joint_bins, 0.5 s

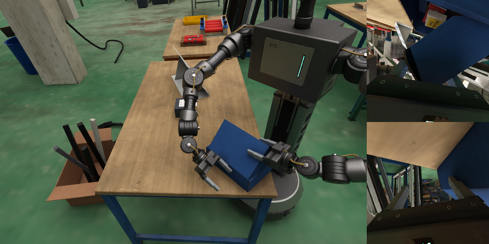R joints 76 6 -120 53 -6 45 64, 583 72 848, -20 82 -53, -97 -24 0, 100. L joints 60 56 -97 116 -3 22 54, 414 104 952, 4 -98 -19, 100 5 -2, 81. Torso joints 756. Base. Camera 995 406 1633, -44 -62 -65, -77 64 -9

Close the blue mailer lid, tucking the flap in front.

128 128 128 127 128 128 128 233 110 125 117 122 148 124 71 185 128 128 128 128
